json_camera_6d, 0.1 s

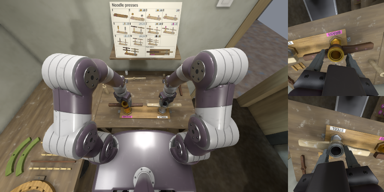R 147 49 694, 0 55 83, -93 30 -20, 52. L -133 47 693, 1 55 84, -92 -33 22, 70. Base. Head 0 57. Camera 756, 0 -54 -84
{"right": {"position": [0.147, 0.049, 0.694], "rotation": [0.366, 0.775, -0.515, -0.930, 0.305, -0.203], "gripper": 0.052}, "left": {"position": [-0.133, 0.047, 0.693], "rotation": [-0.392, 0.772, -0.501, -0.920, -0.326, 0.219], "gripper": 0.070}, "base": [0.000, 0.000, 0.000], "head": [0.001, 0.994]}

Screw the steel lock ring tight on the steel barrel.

{"right": {"position": [0.147, 0.049, 0.694], "rotation": [0.366, 0.774, -0.516, -0.930, 0.305, -0.204], "gripper": 0.070}, "left": {"position": [-0.133, 0.047, 0.693], "rotation": [-0.400, 0.768, -0.500, -0.916, -0.332, 0.224], "gripper": 0.048}, "base": [0.000, 0.000, 0.000], "head": [-0.001, 0.993]}
